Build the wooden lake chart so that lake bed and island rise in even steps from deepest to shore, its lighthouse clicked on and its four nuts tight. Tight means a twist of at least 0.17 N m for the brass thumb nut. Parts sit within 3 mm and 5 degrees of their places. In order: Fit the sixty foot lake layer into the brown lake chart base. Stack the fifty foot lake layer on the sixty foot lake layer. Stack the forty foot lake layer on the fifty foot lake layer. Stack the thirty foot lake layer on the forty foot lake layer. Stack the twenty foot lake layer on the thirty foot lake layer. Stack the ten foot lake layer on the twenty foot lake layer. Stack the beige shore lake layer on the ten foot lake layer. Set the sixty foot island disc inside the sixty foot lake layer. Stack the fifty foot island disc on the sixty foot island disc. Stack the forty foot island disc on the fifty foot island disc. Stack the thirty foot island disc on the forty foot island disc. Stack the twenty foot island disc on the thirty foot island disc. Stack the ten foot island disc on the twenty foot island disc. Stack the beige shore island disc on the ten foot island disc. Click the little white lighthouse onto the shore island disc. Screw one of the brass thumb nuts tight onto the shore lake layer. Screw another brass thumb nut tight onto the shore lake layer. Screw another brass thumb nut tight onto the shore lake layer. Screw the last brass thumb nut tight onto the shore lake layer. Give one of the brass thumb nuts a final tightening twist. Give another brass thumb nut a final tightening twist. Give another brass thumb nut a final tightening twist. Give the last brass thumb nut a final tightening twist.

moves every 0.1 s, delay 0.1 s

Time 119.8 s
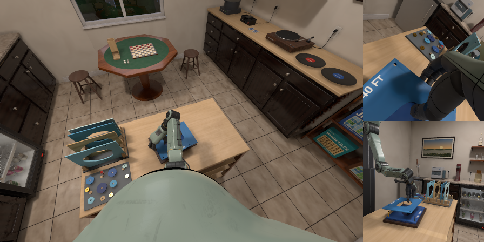C553 R462718357497600502415498447055t520517649i531593650m508591649r486552568e493654291

hold
R500499500
hold
R500499501501500499500t502541489m499481495
R498499503500502499500
R496499507500506498500
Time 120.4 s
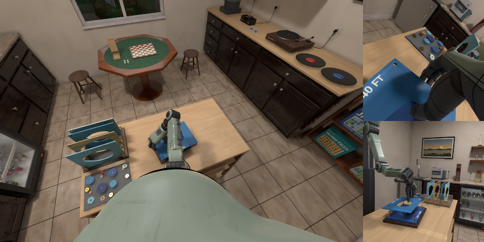C553 R462718357496600502415498447055t520517649i531593650m508591649r486552568e493654291

R494499513500512498500
R493499517499517499500
R493499522500523499500
R494499527500527499500
R496499528501529500500
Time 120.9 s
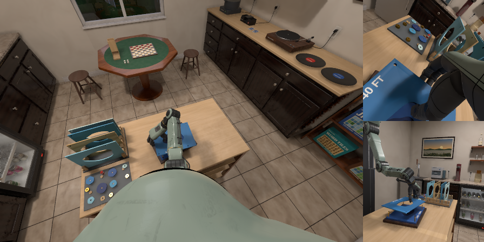C553 R459718365499600501404499472055t519517649i530593650m507592650r486552568e493653293

R499499528501530500500
R503499527501530500500
R507499526501529499500
R510500525501529499500
R512499525502530499500
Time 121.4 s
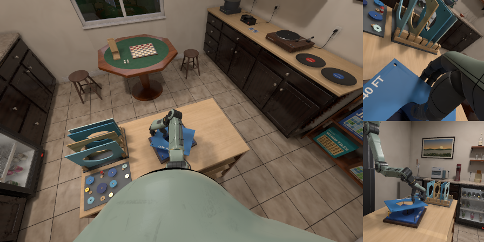C553 R459718380499600500404499527055t519517649i530593650m507592650r486552568e494654291

R515499523502530499500
R517499522501529500500
R519500519501529500500
R521499517501530499500
R524499514500530499500
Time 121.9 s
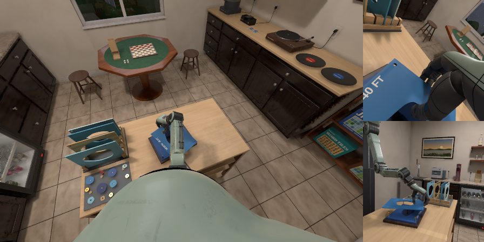C553 R467718393499600502433498574055t519517649i530593650m507592650r486552568e495656287

R525499512500529499500
R526500509501529499500
R527500506500530498500
R528500503500530498500
R528500500500529499500
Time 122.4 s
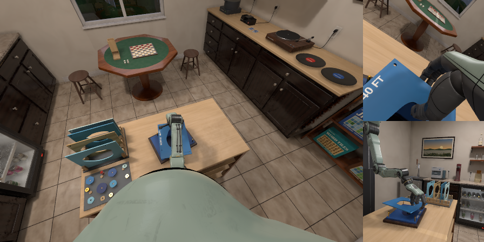C553 R481718399500600502483498599055t519517649i530593650m507592650r486552568e495658283

R527500496500529499500
R527499494500530499500
R527500491499530499500
R526501488499530499500
R524500485499529499500
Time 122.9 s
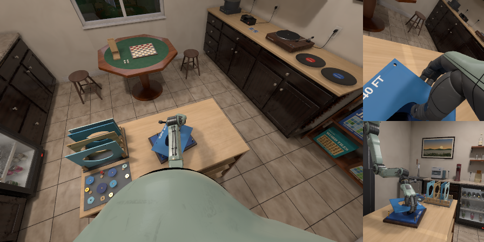C553 R496718397501600502538498592055t519517649i530593650m507592650r486552568e494659280

R522500483499529499500
R519500483499526499500
R515500485499521500500
R510499489499515500500
R506499493499510499500
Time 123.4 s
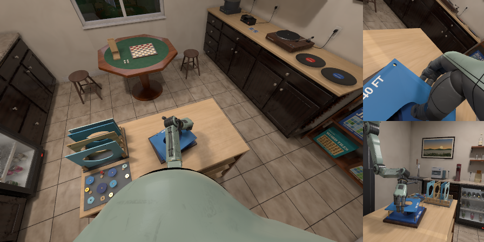C553 R506718388501600502577498563055t519517649i530593650m507592650r486552568e493659279

R502499496
hold
R500500499499500501500
hold
R501499500499500501500
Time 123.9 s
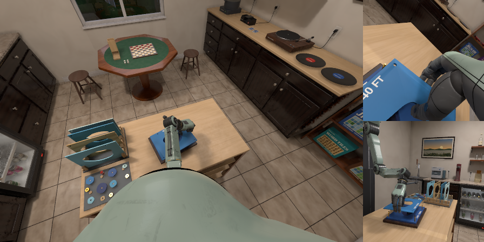C553 R508718386502600501583497556055t519517649i530593650m507592650r486552568e493659280

R500499500
hold
R498501502
R498501504
R496502506499501501500t502541489m500481495
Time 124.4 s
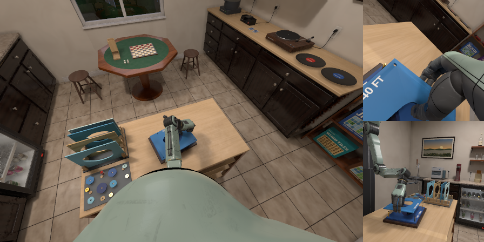C553 R508718387502600500583498556055t519517649i530593650m507592650r486552568e493659280

R495502508
R495503509
R496504507499501500500
R497504504
R499505501500500500500
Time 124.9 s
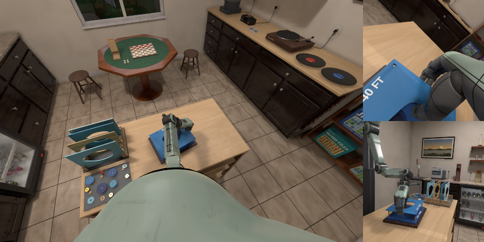C553 R505721391502600499584499555055t517518649i531592650m508592650r486552568e491656286

R500506500
R500505500
R500503500
R500504499
hold
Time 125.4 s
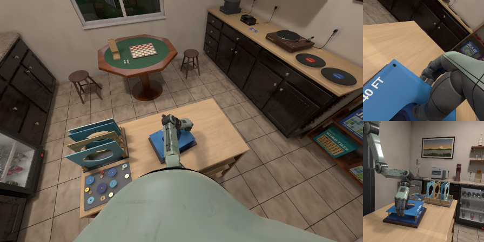C553 R505723392502600500584498555055t517518649i531592650m508592650r486552568e491656287

hold
R501502499t505541489
R501499499
R500497499
R500496500500502501500
R500496500
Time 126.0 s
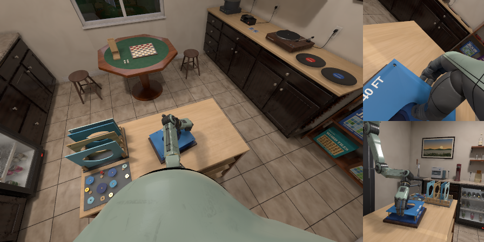C553 R505722391502600499584498555055t518518649i531592650m508592650r486552568e491656286

R500497500500501500500
hold
hold
hold
R500500500
R500502500499500501500
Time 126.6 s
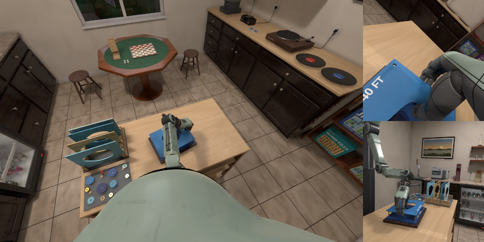C553 R505721391502600500585498553055t518518649i531592650m508592650r486552568e491656286

R500503500
R500503500
R500504500
R500503500
R500501500
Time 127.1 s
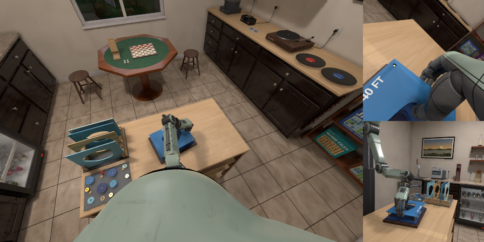C553 R505724391502600499585499553055t518518649i531592650m508592650r486552568e491656287

R500500500t505541489
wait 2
R500502500
R500505500
R500508500500500500500
R500510500
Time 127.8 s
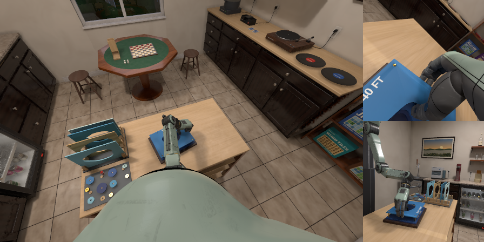C553 R505725391502600499585499553055t518518649i531592650m508592650r486552568e491655287

R499509500501500499500
R499506499501500498500
R499504499
R499502500501500499500
R500500500
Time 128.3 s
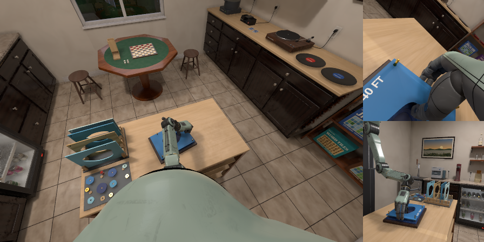C553 R505730391505600500584496554055t518518649i531593650m508592650r486552568e491655288

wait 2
R500500500t504532493i499483497m499485496
Rt501511499i500494499m500495499
Rt500499500i500501500m501500500
Rm500501500
Ri500501500
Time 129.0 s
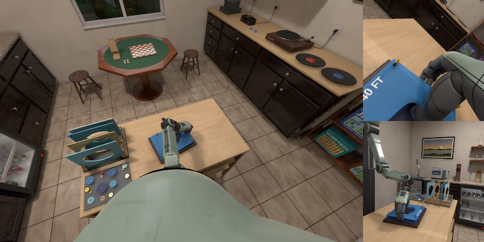C553 R505730391506600501584494554059t518515649i531594650m509593650r486552568e490655287

R500498500t500501500i500501500m500501500
R500496500t500498500i500503500m500503500
R500492500t501495500i500507500m500507500r500498503
R500482500i500506500r500497507
R500474500t501499500i500502500m500503500r500497508
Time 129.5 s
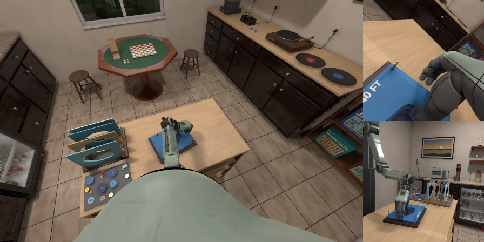C553 R505727391505600501584495554068t519512649i531599650m508598650r486551569e490656287

R500476499i500499500r500498507
R500482499t500502500m500499500r500499505
R500491500t500502500
Rr500500502
R500500500
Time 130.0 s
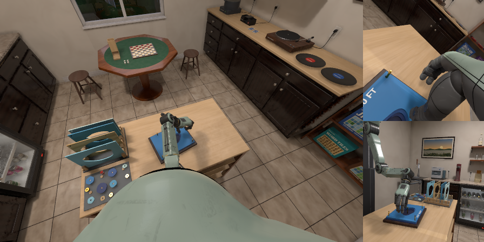C553 R505717391505600501584495553068t519512649i531600650m508599650r487548579e491656285

hold
Rt500501500i500498500m500498500
R495498499500499500500t500505500i500495500m500495500
R488495499500497500500t500508500i500492500m500491500
R477491497500494500500t500510500i500490500m500490500
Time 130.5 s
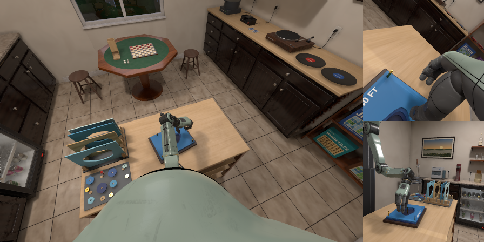C553 R503717391505600501584495555062t519515649i531596650m508596650r487548579e490656285

R466487495501491500500t500511500i500489500m500489500
R457483494501489499500t500510500i500489500m500489500
R452482494500488499500t500510500i500494500m500494500
R450481494500487500500t500503500i500495500m500495500
R450481494501487501500t500504500
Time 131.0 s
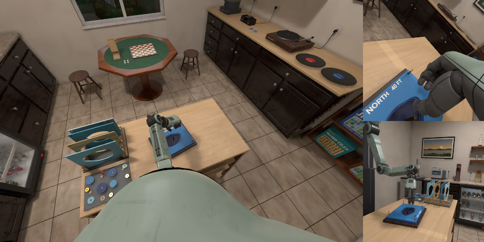C553 R482708389506600503572493569032t519531649i531582650m508581650r487548579e486658281

R451481494501487501500t500505499i499496499m500496499r500500499
R451481494500487500500t500501500i500499500m500499500r500500501
R450481494500488500500t500501500
R450481494501488500500t500499500m500501500r500500501
R450481493501487500500
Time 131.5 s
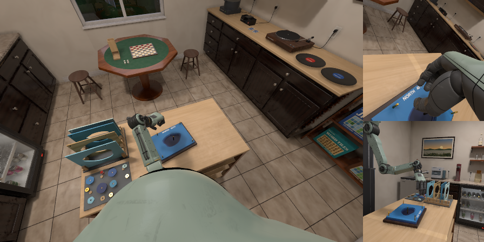C553 R454698385505600507553492584026t519533649i531579650m508578650r486548580e479658278

R451481493500487501500
R451481494500487501500
R451481494501487500500
R451481494501487500500
R450481494500487501500
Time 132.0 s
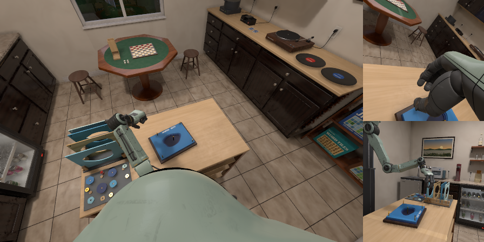C553 R427687382504599509530490595027t519533649i531579650m508579650r486548580e470655279

R450483493500487501500
R451485494501487500500
R450489494501487500500
R448494493501487501500
R448498493501487501500
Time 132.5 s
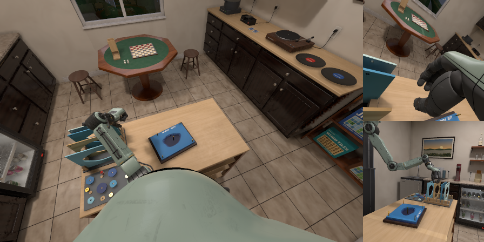C553 R399679379502599511506489599027t519533649i531579650m508579650r486548580e459650282

R448499493501486501500
R447500493500486501500
R448501494501486501500
R449501494501486502500
R451501494501487502500
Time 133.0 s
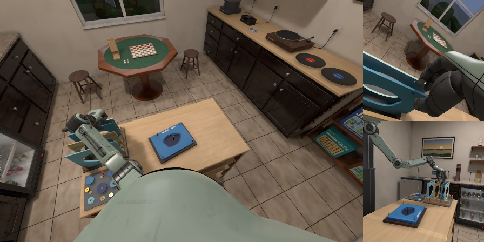C553 R369679375499599512480488597027t519533649i531579650m508579650r486548580e447642285

R459501495501489501500
R469502496501492501500
R482503498500495501500
R492503499
hold
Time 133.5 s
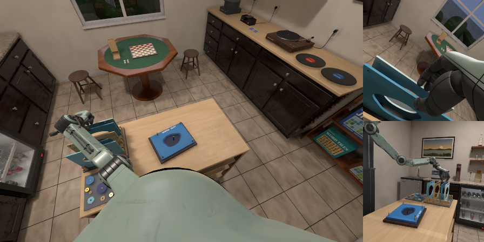C553 R352681373496599513465487593027t519533649i531579650m508579650r486548580e438634288

hold
hold
hold
R500503500t500502500i500498500m500499500
R500506500t500505500i500494500m500495500
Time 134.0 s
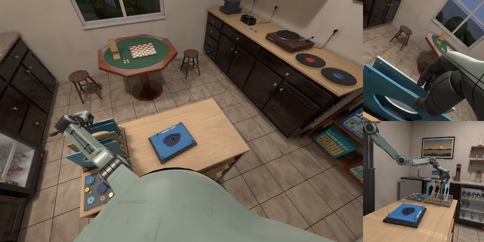C553 R352681373496599513465487593027t519533649i531579650m508579650r486548580e438634288

R500510500
R500513500501499501500t500504500i500494500m500495500
R500513500t500504500i500494500m500495500
R501513500500500500500t500504500i500494500m500495500
R500509500t500504500i500494500m500495500
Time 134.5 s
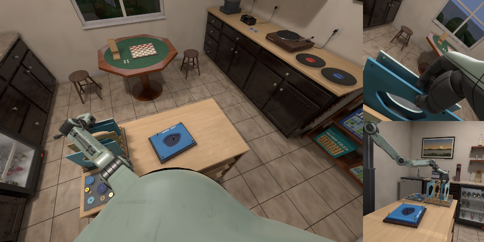C553 R352688373495599513465486592010t520540649i531569650m508571650r486548580e438635287

R500507500t500504500i500494500m500495500
R500505500t500504500i500494499m500495500
R500504501t500502500i499498499m500495500
Rt500506498i499495498m500498499r500500499
Rt502522492i497489496m499492495r500500497
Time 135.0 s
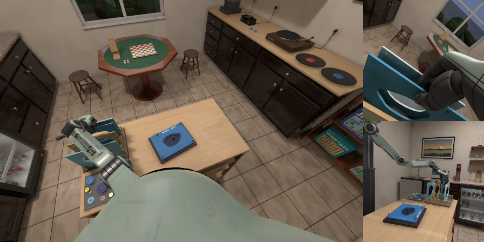C553 R351690373495599513465486592003t520542649i531565650m508565650r486548580e438634287

Rt504535484i496482492m499486491r500500496
Rt505538481i495480491m498484490r500500496
Ri494480491m498484491r500500496
R500498499r500500497
R500495499r500500497
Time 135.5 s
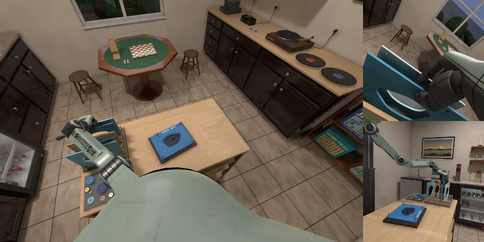C553 R352690373495599513465486593000t521544648i537562650m503563648r487548574e438634287

R499486500499500500500r500501497
R500477501498500499500
R502467502497499499500i489480490r500501497
R505463503495499498500
R514464506495500498500t503538482i490479490m502484491r500501497
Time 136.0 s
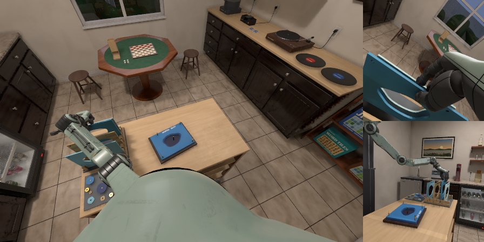C553 R352679373496599509465490593000t521545648i533563650m504564649r486549570e437633288

R524471510
R535482514498500499500
R543490517t503538482i492479490m499485492r500502499
R549496519
R550499519
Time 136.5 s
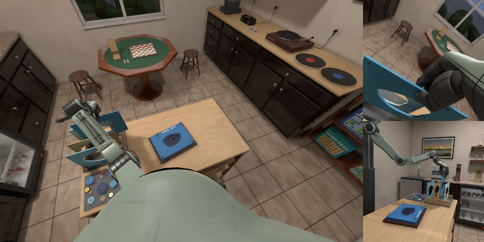C553 R369668380498600505464494593000t520545648i533562650m509564649r486551567e444635293

R549499519
R549499519
R549499519
R549499519
R550499519
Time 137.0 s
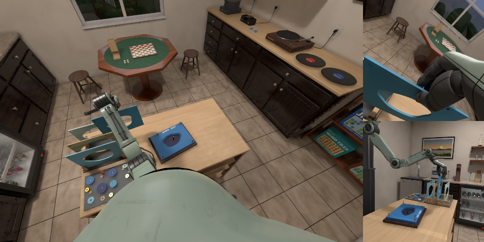C553 R397668390498600505464494593000t519545648i532562650m509564649r486552567e458643295

R549498519
R549499516501500500500
R549500510503500501500t506538481
R548501500506499503500
R547502490509498504500t509538482i494481491m497482490
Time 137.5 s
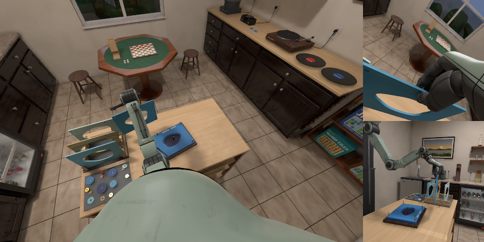C553 R424668398496600508464491593000t516545648i531561650m509565650r486552567e472647296

R544503481512498505500
R542503475514498506500
R541505473515497506500
R541506473515497506500t510538481
R541506473514497506500
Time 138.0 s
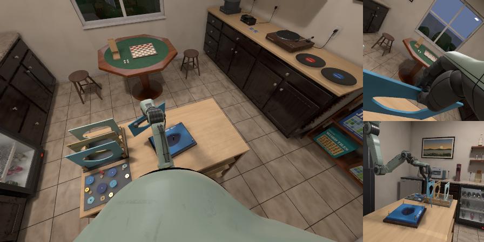C553 R447669387485593533462464585000t517545648i534559649m512566650r486552567e489661272

R540508474514497507500
R538509476514498507500
R534509478512498506500t511538481m494481489
R529509481510498505500
R527509484509498505500
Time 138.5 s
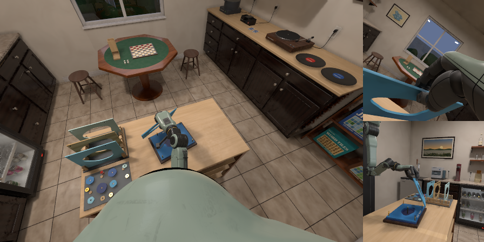C553 R467673375472580554464440571000t518545648i534559649m512566650r486552567e497666243

R526510484509498505500t512538481m494480488
R526509484509498505500
R526509483509499505500
R527509482509498505500
R529510482510498505500
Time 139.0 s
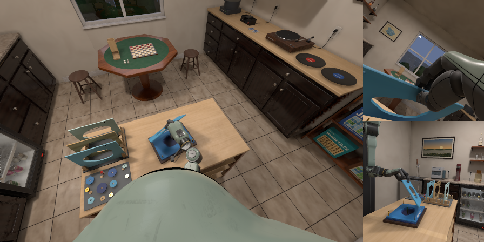C553 R482677366464566566469425558000t518545648i534560649m510566650r486552567e494665231

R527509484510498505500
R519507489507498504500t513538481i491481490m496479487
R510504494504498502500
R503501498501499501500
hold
